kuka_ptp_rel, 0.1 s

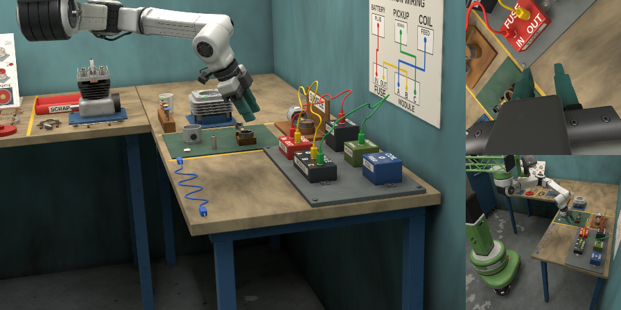R joints -66 83 98 109 -59 -66 -5, 836 83 145, 46 2 -89, -62 -71 -34, 32. Torso joints 457. Base. Camera 144 -1731 631, 31 90 -30, 94 -34 -5

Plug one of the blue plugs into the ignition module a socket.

PTP_REL {A1 0.14, A2 -0.09, A3 0.14, A4 0.61, A5 -0.07, A6 -2.90, A7 2.96}
SET_torso({t1 -0.8})
